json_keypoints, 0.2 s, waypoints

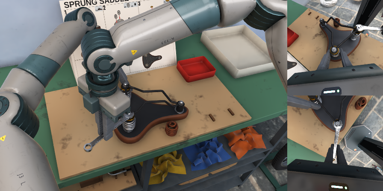R 483 120 121, -3 2 -100, -91 -41 2, 12. L 643 9 78, -43 -38 -82, -66 75 0, 37. Base. Camera 109 207 676, 61 -31 -73, -38 -92 8
{"right": {"points": [485.6, 118.2, 240.9, 497.3, 126.7, 120.6, 467.9, 113.4, 121.2]}, "left": {"points": [694.5, 54.9, 176.8, 624.0, 30.7, 78.5, 661.9, -12.2, 78.5]}, "base": [0.0, 0.0, 0.000]}

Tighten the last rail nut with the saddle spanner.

{"right": {"points": [508.2, 118.7, 240.8, 517.8, 120.6, 120.8, 498.1, 116.9, 120.9]}, "left": {"points": [690.0, 59.7, 176.5, 623.0, 30.3, 78.5, 655.0, -4.4, 78.4]}, "base": [0.0, 0.1, 0.000]}
